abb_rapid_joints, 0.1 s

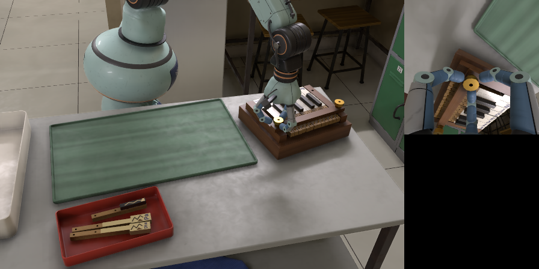R joints 48 41 81 8 53 -168, 375 -436 90, 0 0 -100, -44 90 0, 30, tips 0 -23 132, 20 12 132, -20 12 132. Torso joints 251. Base. Camera 192 -1398 818, -2 78 -63, 100 4 1
MoveAbsJ [47.8,40.8,80.7,8.4,52.9,-168.5], vmax, fine, tool0;
g_MoveTo 30.4;
Set_thumb [0.0,-23.1,132.3];
Set_index [20.1,11.6,132.4];
Set_middle [-20.2,11.6,132.4];
Set_torso [250.9];
Set_base [0.0,0.0,0.0];

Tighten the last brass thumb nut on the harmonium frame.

MoveAbsJ [47.9,40.8,80.7,8.4,52.8,-168.3], vmax, fine, tool0;
g_MoveTo 24.6;
Set_thumb [0.0,-18.1,132.3];
Set_index [16.1,9.6,132.4];
Set_middle [-16.2,9.6,132.4];
Set_base [0.0,0.2,0.0];
